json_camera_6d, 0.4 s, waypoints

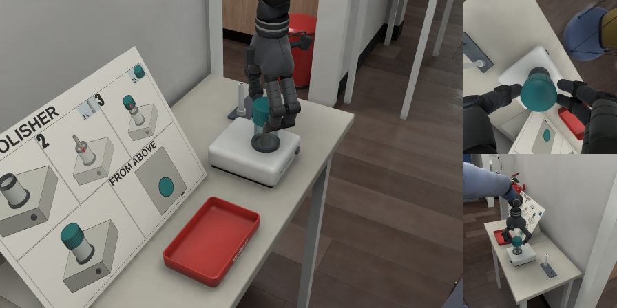R 71 -80 1010, 0 78 63, 37 58 -72, 60, tips 0 -42 168, 15 40 169, -15 40 170. Camera 1566, 0 -78 -63
{"arm": {"position": [0.071, -0.080, 1.010], "rotation": [0.929, -0.228, 0.291, 0.369, 0.583, -0.724], "gripper": 0.060, "thumb": [0.000, -0.042, 0.168], "index": [0.015, 0.040, 0.169], "middle": [-0.015, 0.040, 0.170]}}

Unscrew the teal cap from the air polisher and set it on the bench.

{"arm": {"position": [0.071, -0.081, 1.010], "rotation": [0.909, 0.261, -0.324, -0.416, 0.571, -0.708], "gripper": 0.060, "thumb": [0.000, -0.042, 0.168], "index": [0.015, 0.040, 0.170], "middle": [-0.015, 0.040, 0.170]}}
